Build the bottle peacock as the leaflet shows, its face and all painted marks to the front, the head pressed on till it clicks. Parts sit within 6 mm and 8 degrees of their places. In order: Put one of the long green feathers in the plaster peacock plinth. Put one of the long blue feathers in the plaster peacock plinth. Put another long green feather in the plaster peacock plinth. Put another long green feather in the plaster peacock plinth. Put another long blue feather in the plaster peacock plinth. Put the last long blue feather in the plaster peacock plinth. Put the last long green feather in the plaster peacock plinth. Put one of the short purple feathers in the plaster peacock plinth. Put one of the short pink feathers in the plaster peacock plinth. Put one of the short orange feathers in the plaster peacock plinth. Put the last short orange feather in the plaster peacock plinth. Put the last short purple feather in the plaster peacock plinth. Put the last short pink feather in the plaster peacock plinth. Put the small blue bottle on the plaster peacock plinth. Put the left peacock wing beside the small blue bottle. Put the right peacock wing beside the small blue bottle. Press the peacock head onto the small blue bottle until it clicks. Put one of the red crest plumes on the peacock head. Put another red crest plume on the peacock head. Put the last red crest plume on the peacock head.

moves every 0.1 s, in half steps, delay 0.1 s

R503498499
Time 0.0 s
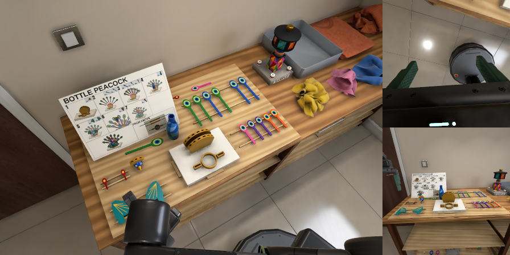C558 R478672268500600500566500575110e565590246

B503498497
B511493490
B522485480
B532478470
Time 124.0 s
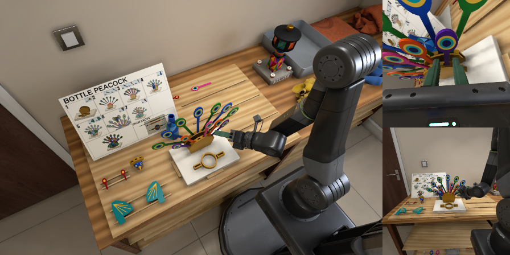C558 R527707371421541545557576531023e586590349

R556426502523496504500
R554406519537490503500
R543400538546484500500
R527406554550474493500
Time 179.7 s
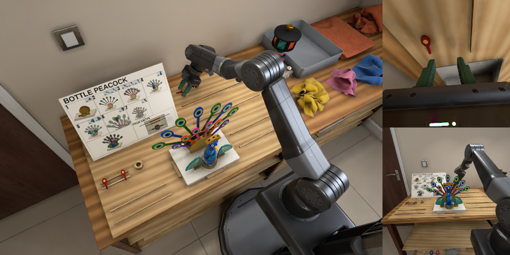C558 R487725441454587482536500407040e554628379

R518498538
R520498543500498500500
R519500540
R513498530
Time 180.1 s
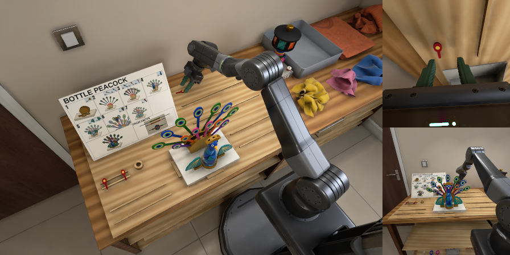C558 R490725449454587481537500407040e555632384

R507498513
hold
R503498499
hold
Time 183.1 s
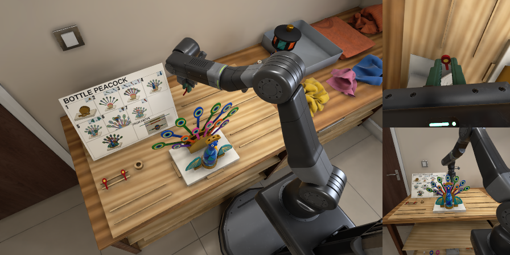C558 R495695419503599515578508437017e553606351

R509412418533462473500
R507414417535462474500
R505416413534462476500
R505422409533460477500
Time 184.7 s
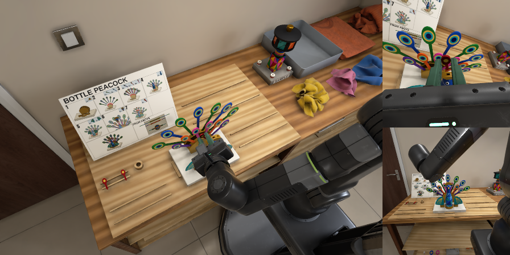C558 R509666342481542588576450541017e588582303

hold
hold
R502500501
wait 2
R501502503
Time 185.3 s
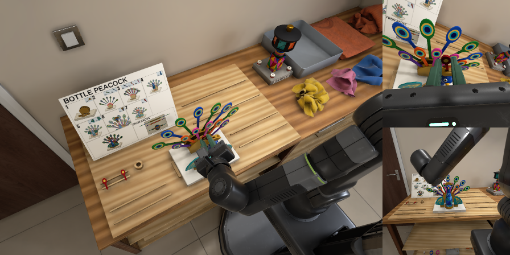C558 R511669342482542589575447540017e587583302

hold
hold
hold
R503504504
R504510505
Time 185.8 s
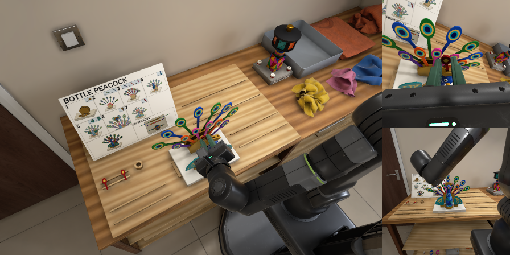C558 R511669342482542589575447540017e586583302

R508514507
R510516506
R509514505
R507512504
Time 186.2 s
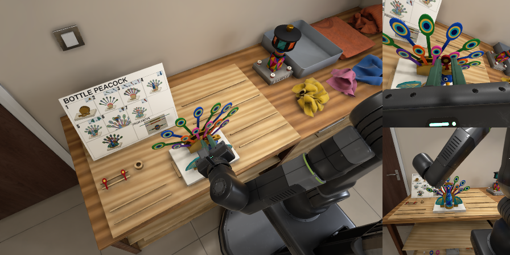C558 R511672343482542589575447540017e585583302

R505506503
hold
hold
R502500501500500500511
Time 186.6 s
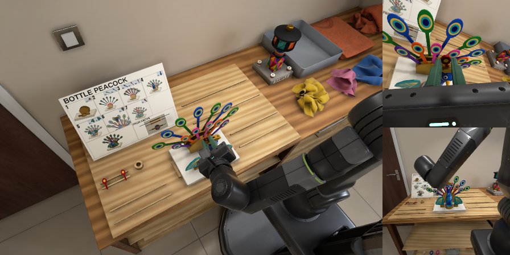C558 R513674344482542589575447540017e584583302

hold
hold
hold
hold
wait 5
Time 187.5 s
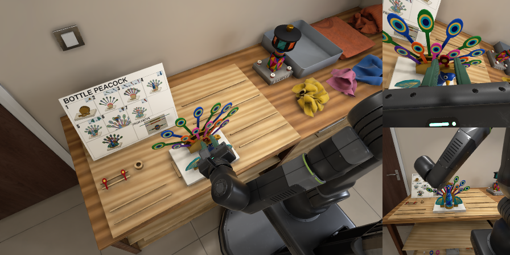C558 R513674344482542589575447540028e584583302

R504492493499498502500
R508482477497496501500
R518462476492498502500
R531434490481504505500
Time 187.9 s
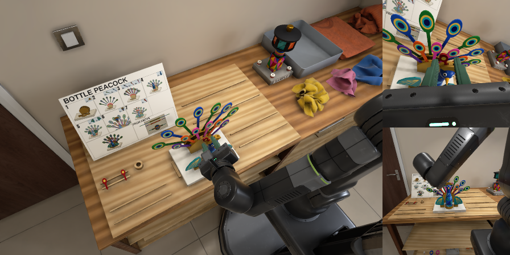C558 R514671340480543588574448542028e587583302

R539418520471514507500
R540418552464524503500
R531434579458530497500
R522456597455534491500
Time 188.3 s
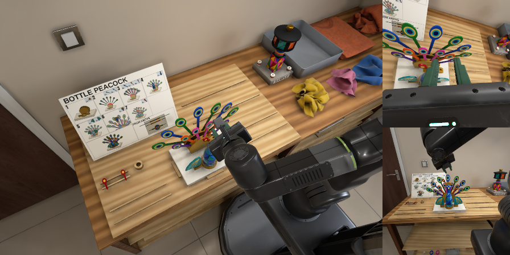C558 R521656345487559579580459544028e608580309

R509484606453534485500
R499512609451530482500
R492540605452524483500
R488562599454518484500
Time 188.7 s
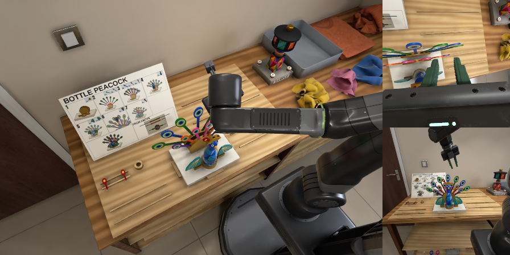C558 R523651367511584553586466537028e602580310

R487578589454514484500
R488588578455510486500
R491596569457506490500
R496602560458506493500
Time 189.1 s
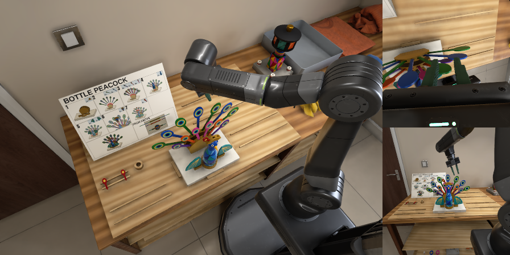C558 R520670389527595514586470540028e577586324

R501604551459504495500
R507606545458502497500
R511606538458502502500
R515604534459502504500
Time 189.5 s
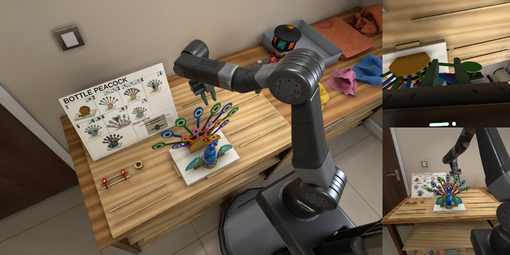C558 R520694400530594481587481546028e560599345

R516588525464502507500
R514566517472502509500
R510538508482502508500
hold
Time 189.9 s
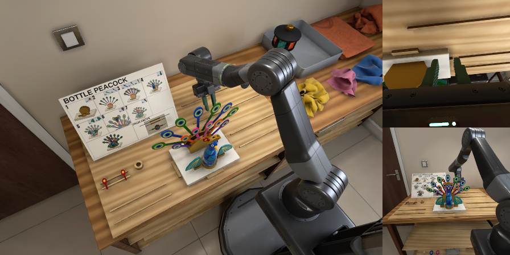C558 R523712405525587457588498548028e553613363

R503500499
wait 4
R501498498
hold
hold
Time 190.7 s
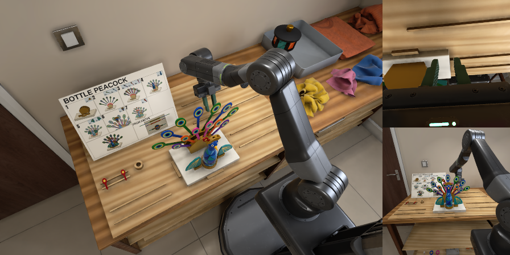C558 R523713405524587456588500547028e553614364

hold
B500502500
B499507500
R501498498 B499515500
B498523500
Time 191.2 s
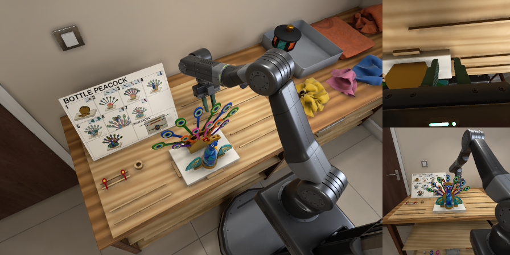C558 R521713404524587456588500547028e552614364

B497530500
B496537500
B496544500
B496549501
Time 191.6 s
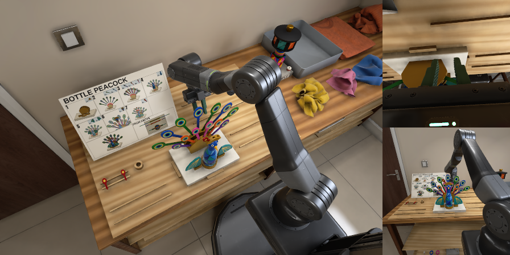C558 R509713396524587456588500547028e541614357

B495554501
B495559500
B495563500
B494566500
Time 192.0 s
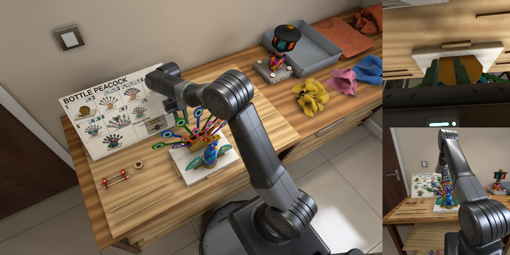C558 R488713382524587456588500548028e521614343

B494568500
B494569501
R501498498 B494569501
B493569500
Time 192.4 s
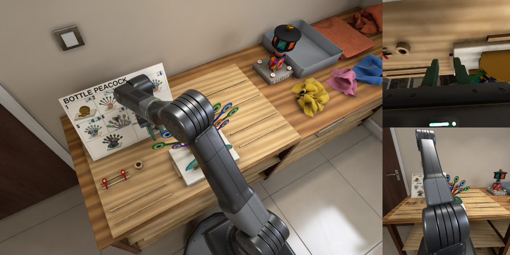C558 R462713365524587456588500548028e496614327

B494567500
B494565501
B494562501
B495558500
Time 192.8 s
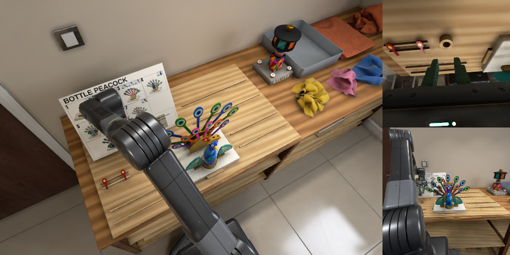C558 R440713350524587456588500548028e471614310

B495554500
B496548500
B496542500
B497536500
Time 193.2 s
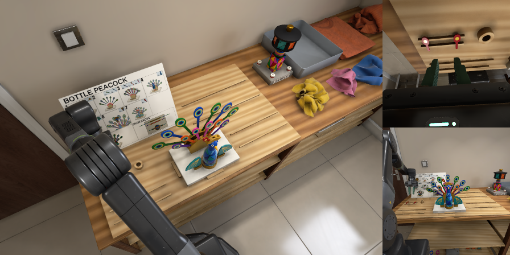C558 R418713335524587456588500548028e451614296

B497529500
B498521500
B499514500
hold
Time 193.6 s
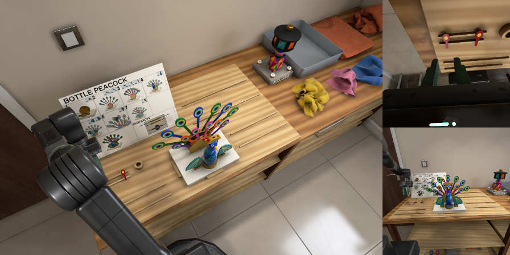C558 R408713329524587456588500548028e440614289

hold
hold
hold
hold
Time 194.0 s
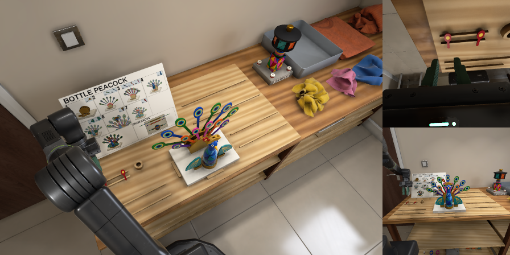C558 R408713329524587456588500548028e438614288

R503518502500500500512
R508538507
R508544507
R507540504
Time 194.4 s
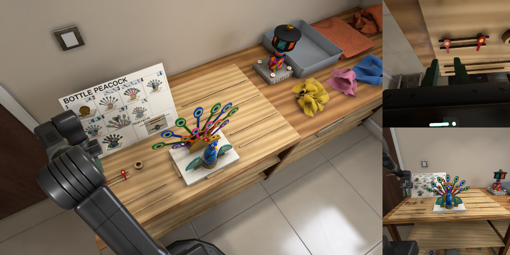C558 R408717329524587456588500548028e437616290

R505524503
hold
hold
hold
hold
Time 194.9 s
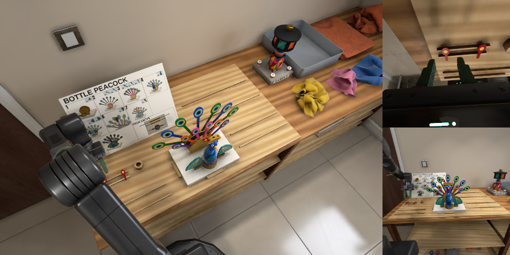C558 R409723330524587456588500548040e436619291

hold
R506518490500502500489
R511538481
R512540479
R511532481
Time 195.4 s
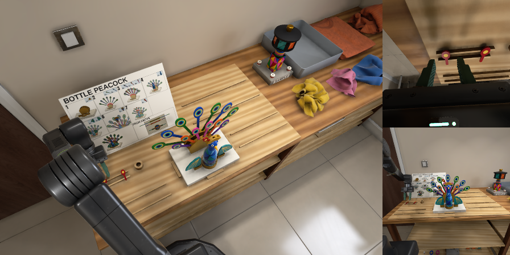C558 R410727328524586456588500547040e436619292

R507518488
hold
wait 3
R500500500499500502484
hold
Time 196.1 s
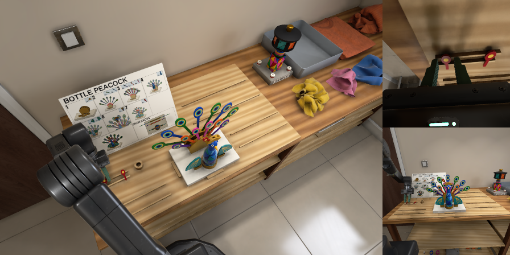C558 R411732326524587456588500547029e435620292

R503498499
hold
hold
hold
